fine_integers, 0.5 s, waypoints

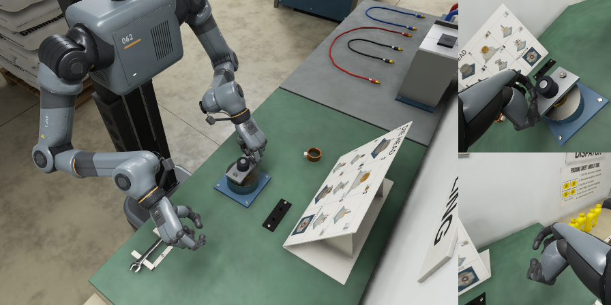R 569 -283 184, 51 50 -70, 71 -70 1, 9, tips 17 28 108, 26 64 109, 6 44 75, -13 40 66. L 474 47 94, 0 2 -100, -99 13 0, 0, tips 17 -36 107, 25 -59 109, 6 -44 69, -13 -40 61. Base. Camera 871 -518 918, -43 49 -76, 78 63 -3
56926,-28254,18356,-24518,-10275,-10311,914,1718,2820,10760,2553,6410,10859,560,4358,7473,-1309,4001,6630,47374,4668,9439,-20676,23475,210,0,1678,-3589,10673,2508,-5930,10851,560,-4380,6874,-1325,-4049,6080,0,0,0

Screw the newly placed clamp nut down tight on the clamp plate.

57042,-28222,18322,-24528,-10273,-10295,875,1730,2840,10751,2516,6419,10854,560,4417,7435,-1313,4001,6641,47660,4695,9309,-15475,27188,184,290,1678,-3418,10674,2508,-6233,10841,560,-4336,7015,-1324,-4097,6219,-4,0,3
